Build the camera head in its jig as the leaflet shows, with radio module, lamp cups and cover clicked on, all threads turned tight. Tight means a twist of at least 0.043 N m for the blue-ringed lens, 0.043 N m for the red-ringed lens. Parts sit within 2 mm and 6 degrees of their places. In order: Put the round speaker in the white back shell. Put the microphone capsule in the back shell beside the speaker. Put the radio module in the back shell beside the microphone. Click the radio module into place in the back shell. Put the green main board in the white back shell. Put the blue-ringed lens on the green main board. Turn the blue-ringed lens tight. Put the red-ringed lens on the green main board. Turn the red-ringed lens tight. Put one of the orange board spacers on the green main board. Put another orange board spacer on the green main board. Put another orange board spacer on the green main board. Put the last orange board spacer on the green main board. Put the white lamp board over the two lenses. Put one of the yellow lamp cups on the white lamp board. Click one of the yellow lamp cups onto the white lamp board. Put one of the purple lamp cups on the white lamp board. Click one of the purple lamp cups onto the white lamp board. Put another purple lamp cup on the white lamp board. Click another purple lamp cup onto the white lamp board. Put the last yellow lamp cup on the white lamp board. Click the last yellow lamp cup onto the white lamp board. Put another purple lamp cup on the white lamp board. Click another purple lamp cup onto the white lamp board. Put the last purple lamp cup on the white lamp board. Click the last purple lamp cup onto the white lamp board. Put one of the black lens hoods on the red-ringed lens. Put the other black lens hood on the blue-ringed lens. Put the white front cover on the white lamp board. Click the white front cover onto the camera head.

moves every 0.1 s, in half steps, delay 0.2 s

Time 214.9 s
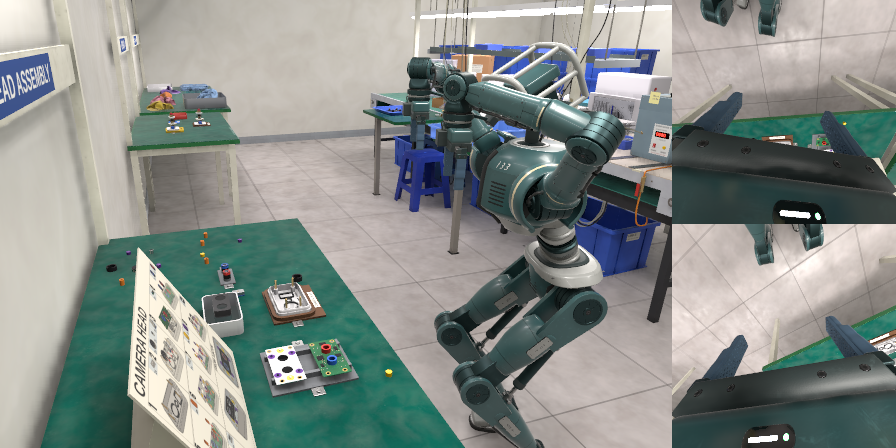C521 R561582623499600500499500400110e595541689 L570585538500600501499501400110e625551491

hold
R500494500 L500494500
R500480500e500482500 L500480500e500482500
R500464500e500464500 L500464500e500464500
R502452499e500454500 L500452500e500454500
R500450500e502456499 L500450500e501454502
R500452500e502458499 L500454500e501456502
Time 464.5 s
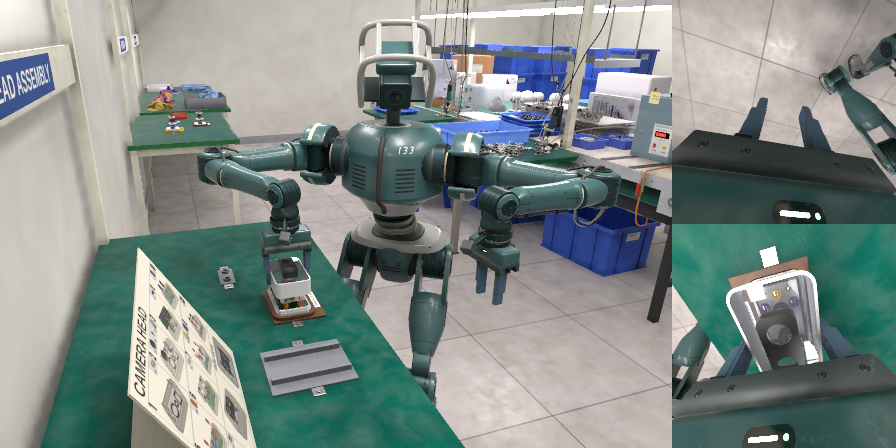C521 R470642522500600500405500470084e420586577 L584638493500600501460499592045e651586526

hold
R500500500
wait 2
R500504500
R500506500
R500508500
R500508500499500498500
R500514500
R500520500
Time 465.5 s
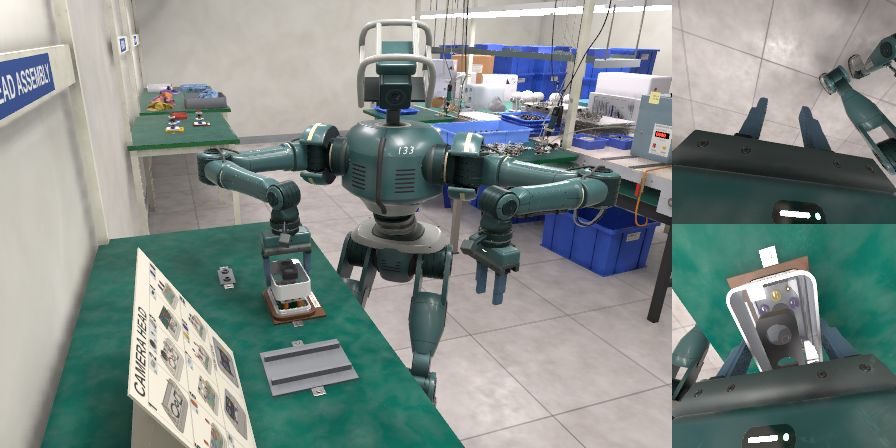C521 R470644522500600500405500470084e420586577 L585638493500600501460499592045e651586526

R500524500
R500524500
R500524500
R502522499
R500516500
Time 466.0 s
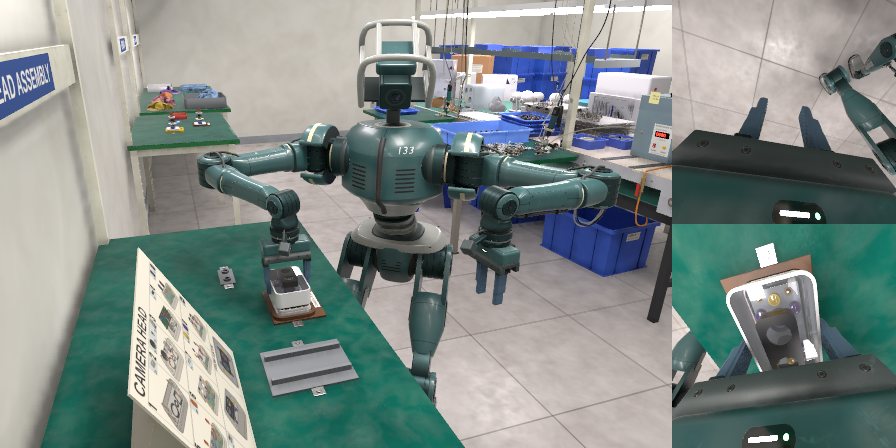C521 R470649522500600499405500470084e419589577 L585638493500600501460499592045e651586526

R500510500
hold
hold
R500504500500500500510
R500504500500500500504
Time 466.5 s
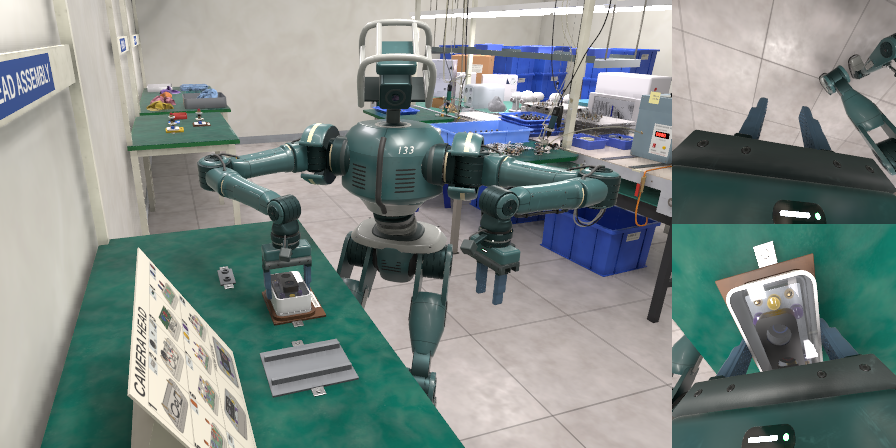C521 R470652522500600499405500470084e420590577 L585638493500600501460499592045e651586526

R500502500
R500484500
R500466500
R500458500
R500462500
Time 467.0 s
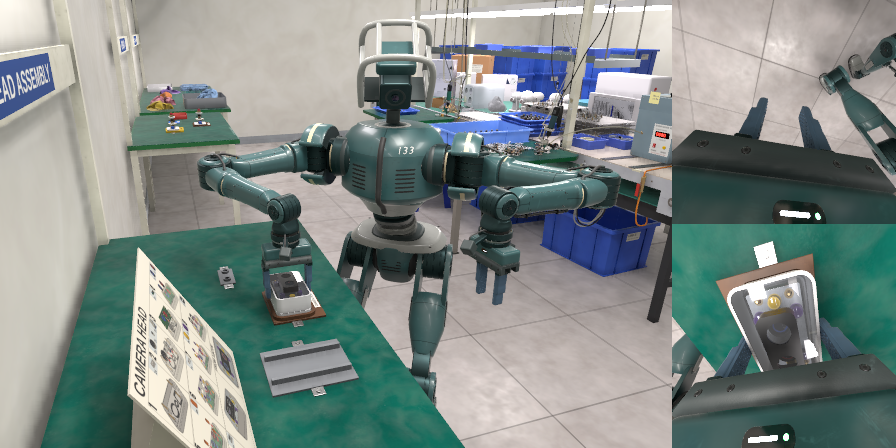C521 R470652522500600499405500470088e420590577 L584638493500600501460499592045e651586526

R500476500
R500492500501500502500
hold
hold
hold
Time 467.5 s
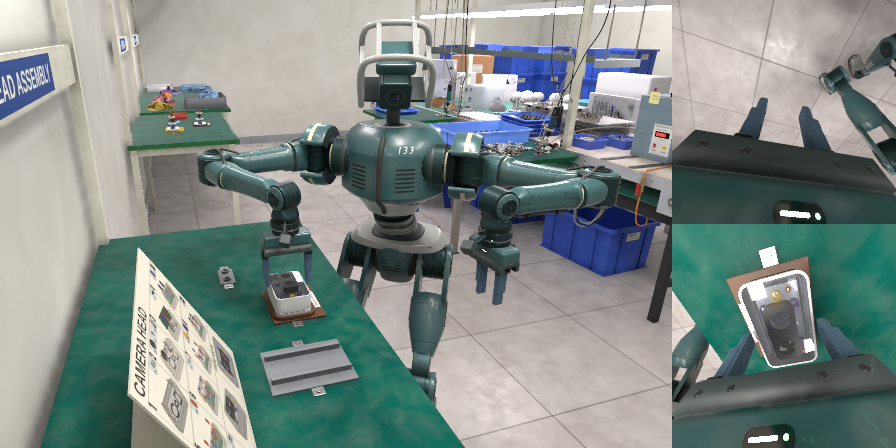C521 R470644522499600500405499470088e420587577 L584638493500600501460499592045e651586526

R500500500500500500460
R500500500500500500460
R500500500500500500461
hold
hold
hold
